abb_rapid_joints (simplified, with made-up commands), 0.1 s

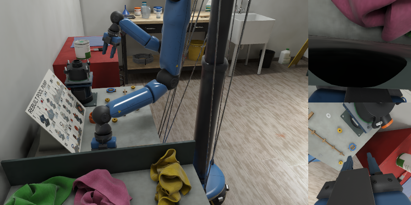R joints -6 5 122 0 -109 -69, 493 -174 264, 31 4 -95, 92 -27 29, 45. L joints 41 -2 84 -13 -76 64, 324 488 15, -5 24 -97, 98 21 0, 22. Torso joints 768. Base. Camera 49 1148 724, 10 -86 -50, -99 -12 1
T_ROB_R: MoveAbsJ [-5.6,5.3,121.9,0.4,-109.0,-69.0], v10, fine, tool0;
T_ROB_R: g_MoveTo 45.1;
T_ROB_L: MoveAbsJ [40.7,-1.6,84.4,-12.5,-76.4,63.8], v10, fine, tool0;
T_ROB_L: g_MoveTo 21.5;
Set_torso [767.8];
Set_base [0.0,0.0,0.0];

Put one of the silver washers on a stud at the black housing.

T_ROB_R: MoveAbsJ [-5.6,5.4,121.8,0.3,-109.1,-69.0], v10, fine, tool0;
T_ROB_L: MoveAbsJ [39.8,-2.0,85.3,-12.6,-77.1,64.1], v40, fine, tool0;
T_ROB_L: g_MoveTo 18.7;
Set_base [0.1,0.0,0.0];
